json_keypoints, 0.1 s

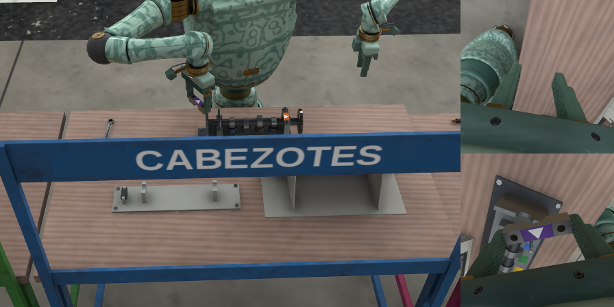R 367 -265 185, -2 1 -100, -95 -30 1, 79. L 390 293 187, -1 0 -100, 96 -28 0, 41. Base. Camera 1720 -679 1359, -66 25 -70, 35 94 1
{"right": {"points": [369.2, -266.2, 304.9, 414.5, -250.6, 184.2, 319.7, -280.1, 185.7]}, "left": {"points": [390.8, 293.4, 306.8, 419.3, 284.3, 186.7, 361.0, 301.6, 186.9]}, "base": [0.0, 0.0, 0.000]}

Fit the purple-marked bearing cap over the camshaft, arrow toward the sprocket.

{"right": {"points": [389.9, -233.7, 304.6, 433.2, -235.4, 183.7, 342.0, -231.1, 185.5]}, "left": {"points": [390.8, 293.6, 306.7, 419.2, 284.3, 186.6, 361.0, 301.6, 186.8]}}
